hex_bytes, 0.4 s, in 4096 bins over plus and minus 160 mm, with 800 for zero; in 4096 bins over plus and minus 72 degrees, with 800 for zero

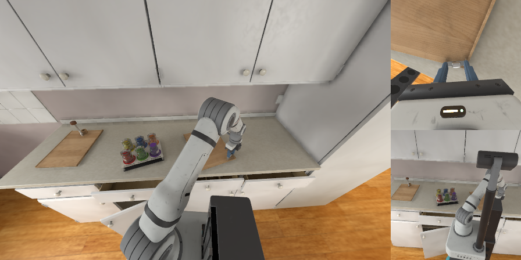R 237 692 554, 0 100 -1, 74 0 67, 39. Base. Head -87 41. Camera 742, 0 66 76, 100 0 0

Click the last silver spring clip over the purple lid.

80080B80D800800800E1E800800800800800
